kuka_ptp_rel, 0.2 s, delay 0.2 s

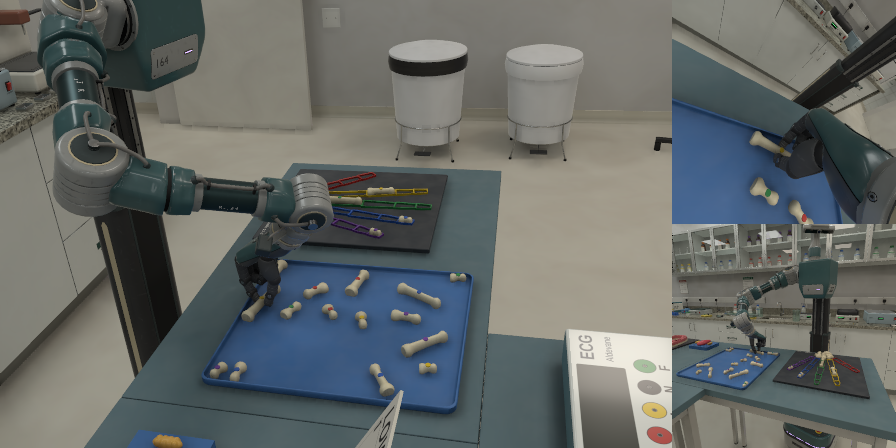R joints 57 42 -84 86 92 -99 -135, 403 -189 20, 0 0 -100, -100 1 0, 1, tips 15 35 124, 16 58 125, 7 44 72, -10 40 64, -21 39 58. Torso joints 824. Base. Camera 1037 -984 687, -45 76 -47, 87 48 -6

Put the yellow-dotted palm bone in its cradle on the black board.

PTP_REL {A1 0.51, A2 0.52, A3 0.41, A4 1.10, A5 0.49, A6 -0.74, A7 0.67}
GRIP(0.0)
SET_index({index_x 0.0, index_y -1.2, index_z -0.5})
SET_middle({middle_x 0.0, middle_y 0.1, middle_z -1.4})
SET_ring({ring_x 0.0, ring_y 0.0, ring_z -1.5})
SET_little({little_x -0.5, little_y -0.2, little_z -1.6})
